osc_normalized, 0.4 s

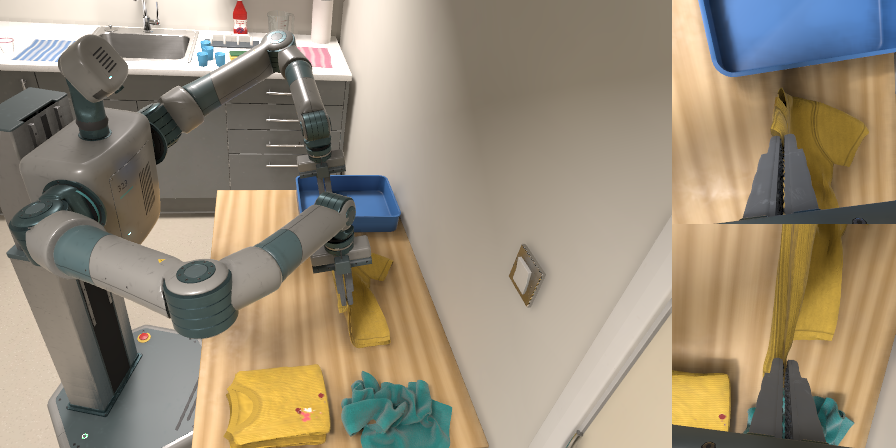R 671 -98 962, 19 5 -98, 94 28 19, 4. L 562 267 962, 19 6 -98, 94 27 19, 3. Base. Camera 704 -914 1798, -7 79 -61, 98 16 8

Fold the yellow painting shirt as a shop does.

[-0.233, -0.068, -0.215, -0.033, 0.124, -0.001, 0.94, -0.238, -0.073, -0.215, -0.037, 0.124, 0.001, 1.00, 0.000, 0.000, 0.000]
